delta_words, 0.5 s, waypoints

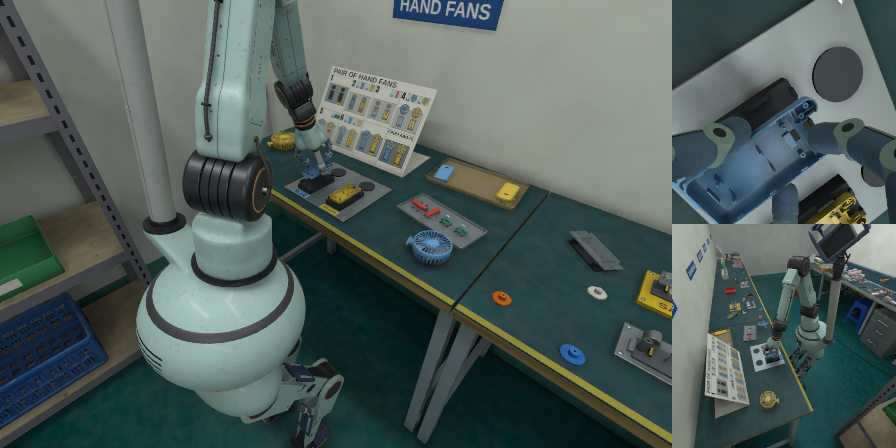R -48 500 907, 22 95 22, 95 -16 -26, 44, tips 0 -32 146, 22 13 145, -28 17 146. Base. Camera 572, 0 63 78, 100 0 0

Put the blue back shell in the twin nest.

R left 2 down 8 tipleft 1 close 15t500504498i500500500m504494498 B500500500
